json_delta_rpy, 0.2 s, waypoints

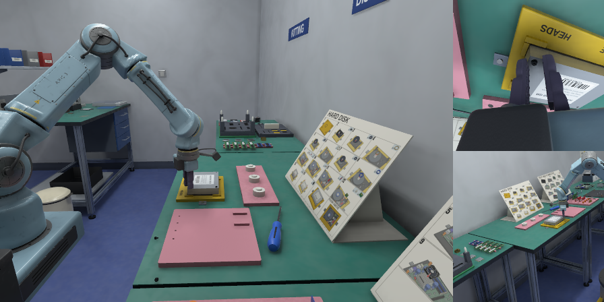R 285 -404 873, 0 0 -100, 85 53 0, 16. Base. Camera -508 -496 1219, 96 -3 -29, -3 -100 0

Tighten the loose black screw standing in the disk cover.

{"arm": {"position": {"x": 2.4, "y": -3.3, "z": 1.0}, "rotation": {"roll": 0.0, "pitch": 0.0, "yaw": 28.5}}}
